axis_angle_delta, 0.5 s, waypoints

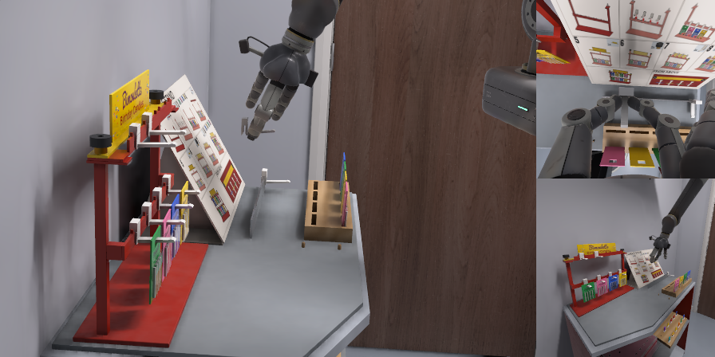R 511 -344 219, 38 -9 -92, -23 -97 0, 7, tips 0 -18 176, 30 126 155, 0 13 179, -30 127 155. Base. Camera 775 1270 564, -17 -95 -27, -99 17 4

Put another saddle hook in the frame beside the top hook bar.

position: 6.2 15.7 6.9; rotation: 0.80 0.32 0.51 0.3; gripper: 0.0; thumb: 0.0 0.6 -0.2; index: 0.0 0.0 0.0; middle: 0.0 -1.0 -0.4; ring: 0.0 0.2 -0.2
base: 0.0 0.0 0.0
